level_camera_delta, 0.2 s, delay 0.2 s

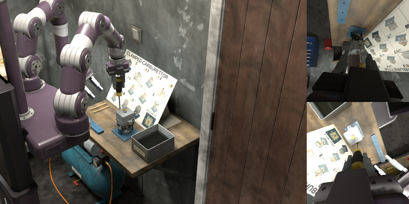R -160 1000 1656, 0 100 0, -93 1 -37, 30. L -274 1065 1695, 67 69 -28, 57 -23 79, 50. Base. Camera 1255, 0 55 83, 100 0 0

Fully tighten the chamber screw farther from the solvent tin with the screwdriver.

R501503500500524500471 L500500500 B500500500
